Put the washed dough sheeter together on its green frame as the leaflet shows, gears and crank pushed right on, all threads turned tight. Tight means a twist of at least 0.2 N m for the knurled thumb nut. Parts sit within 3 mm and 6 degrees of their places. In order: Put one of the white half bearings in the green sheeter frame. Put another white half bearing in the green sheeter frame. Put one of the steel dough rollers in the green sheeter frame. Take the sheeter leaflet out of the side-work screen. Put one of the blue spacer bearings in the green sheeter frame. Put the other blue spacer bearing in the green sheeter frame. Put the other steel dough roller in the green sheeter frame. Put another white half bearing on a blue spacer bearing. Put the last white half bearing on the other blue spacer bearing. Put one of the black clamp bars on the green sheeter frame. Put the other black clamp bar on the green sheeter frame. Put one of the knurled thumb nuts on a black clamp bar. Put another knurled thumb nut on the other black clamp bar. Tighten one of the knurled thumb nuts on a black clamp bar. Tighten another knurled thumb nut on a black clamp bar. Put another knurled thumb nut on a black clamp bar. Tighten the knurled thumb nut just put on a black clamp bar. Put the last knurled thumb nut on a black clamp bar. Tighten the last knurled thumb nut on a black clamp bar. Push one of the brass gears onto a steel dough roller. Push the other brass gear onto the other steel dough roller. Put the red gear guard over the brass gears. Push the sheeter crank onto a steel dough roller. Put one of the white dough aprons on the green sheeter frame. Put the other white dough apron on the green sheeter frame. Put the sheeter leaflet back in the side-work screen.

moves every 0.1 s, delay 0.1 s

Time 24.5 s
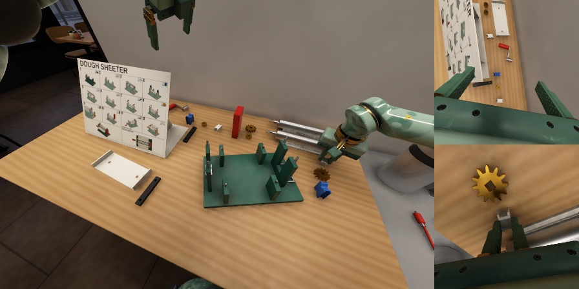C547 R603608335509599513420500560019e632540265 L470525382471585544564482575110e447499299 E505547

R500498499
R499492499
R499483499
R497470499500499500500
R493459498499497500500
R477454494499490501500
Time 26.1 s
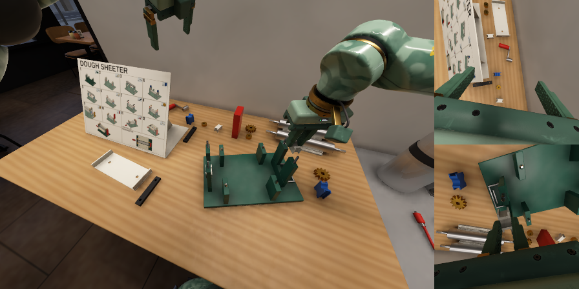C547 R556573320498599515400499493019e620522277 L470525382471585544564482575110e448499299 E505547

hold
hold
hold
R501501500501500499500
R501503501501500498500
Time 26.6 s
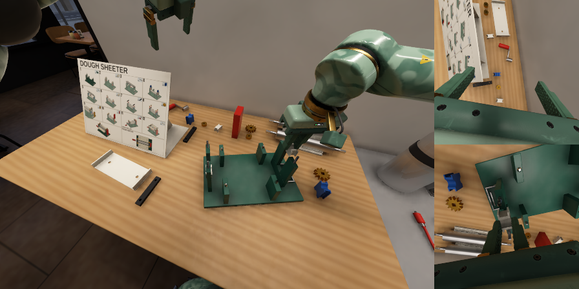C547 R555575320498599515400499492019e620523278 L470525382471585544564482575110e448499299 E505547

R500504501
R500504500
R500505499
R500507499
R500511499
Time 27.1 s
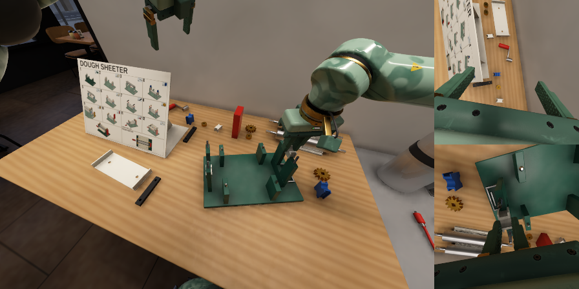C547 R555577320499599516400501492019e620524278 L470525382471585544564482575110e447499299 E505547

R500516499
R500521499
R500524499
R500524499
R499523499
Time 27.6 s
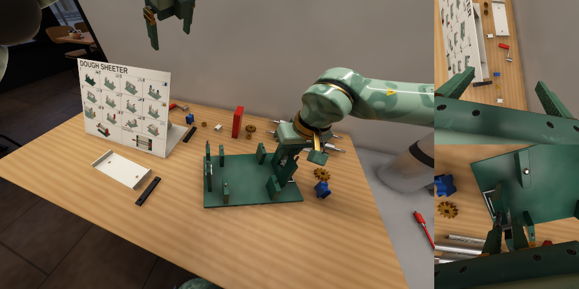C547 R555588320499599515400501493019e620529279 L470525382471585544564482575110e448499299 E505547

R499519499
R500513499
R500506499
hold
hold
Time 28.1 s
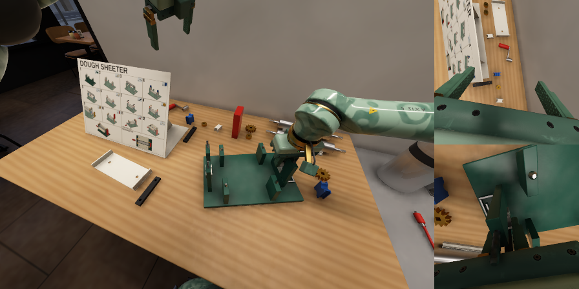C547 R555595320499599516400500493019e620533280 L470525382471585544564482575110e448499299 E505547

R500500499500500500510
hold
hold
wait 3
R500498500
R500491500
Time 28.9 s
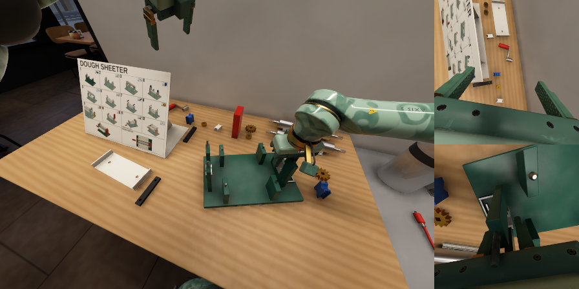C547 R555595320499599516400500493029e620533280 L470525382471585544564482575110e448499299 E505547

R500482500
R500469500
R500460500500501500500
R503454505499508501500
R506453512497517502500
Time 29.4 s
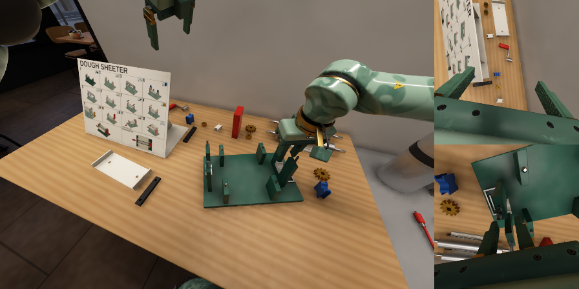C547 R555581321499599516400500494029e620527279 L470525382471585544564482575110e448499299 E505547

R512454521495530504500
R517457529494541506500
R520468534493548505500
R521481535492550504529
R521492535492551503500
